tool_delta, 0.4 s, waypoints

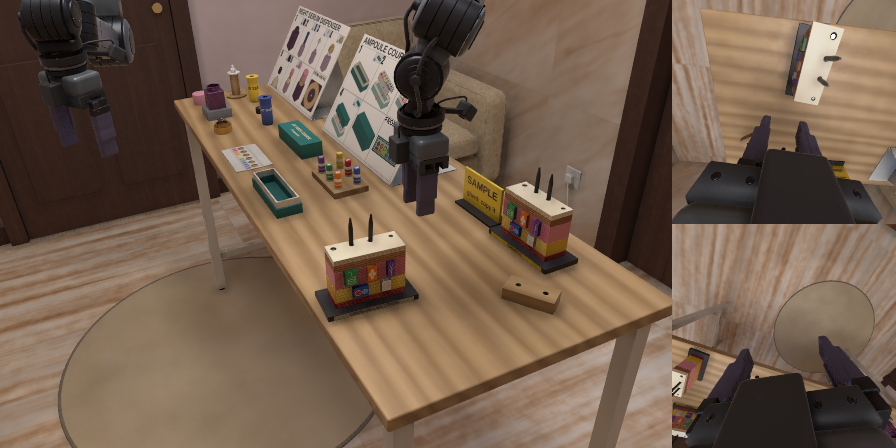R -438 372 923, 0 100 0, -85 0 53, 94. L 110 456 825, 0 100 0, -33 0 94, 38. Base. Camera 1481, -2 51 86, 100 5 0

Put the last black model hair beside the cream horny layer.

R500500500500500500500 L482483494500501499500 B500500500
